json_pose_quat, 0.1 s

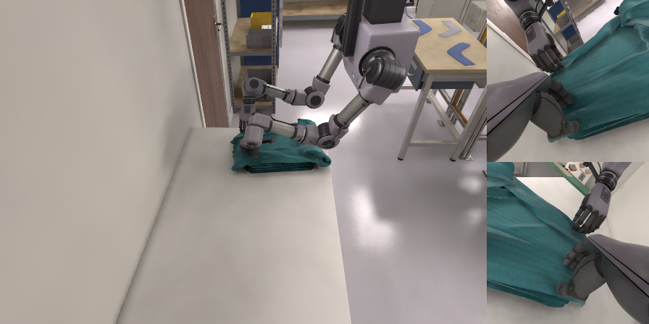R 499 -99 884, 0 0 -100, 16 99 0, 35, tips 15 22 124, 23 72 125, 5 72 125, -13 73 122, -33 73 110. L 499 96 885, 0 0 -100, -15 99 0, 36, tips 15 -21 125, 23 -72 125, 5 -72 125, -13 -73 122, -34 -73 110. Base. Camera 519 1217 1868, 2 -74 -67, -100 3 -6
{"right": {"position": [0.499, -0.099, 0.884], "rotation": [0.000, 0.080, 0.997, 0.000], "gripper": 0.035, "thumb": [0.015, 0.022, 0.124], "index": [0.023, 0.072, 0.125], "middle": [0.005, 0.072, 0.125], "ring": [-0.013, 0.073, 0.122], "little": [-0.033, 0.073, 0.110]}, "left": {"position": [0.499, 0.096, 0.885], "rotation": [0.001, 0.077, -0.997, 0.002], "gripper": 0.036, "thumb": [0.015, -0.021, 0.125], "index": [0.023, -0.072, 0.125], "middle": [0.005, -0.072, 0.125], "ring": [-0.013, -0.073, 0.122], "little": [-0.034, -0.073, 0.110]}, "base": [0.000, 0.000, 0.000]}

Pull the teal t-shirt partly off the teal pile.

{"right": {"position": [0.498, -0.100, 0.880], "thumb": [0.014, 0.021, 0.124], "ring": [-0.014, 0.073, 0.122]}, "left": {"ring": [-0.014, -0.073, 0.122], "little": [-0.033, -0.073, 0.110]}}
